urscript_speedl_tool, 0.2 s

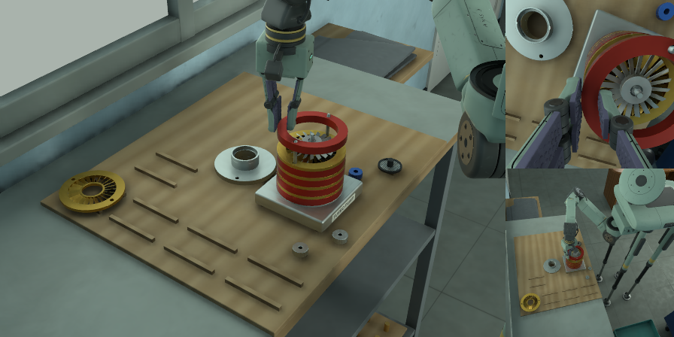R 49 605 980, 0 100 0, 96 0 -28, 15. Base. Camera 780, 0 59 81, 100 1 0

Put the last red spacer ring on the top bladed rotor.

speedl(in_tool([0.003, 0.005, 0.006, 0.00, 0.00, 0.00]), a=5)
rq_move(255)
set_base([0.000, 0.000, 0.00])
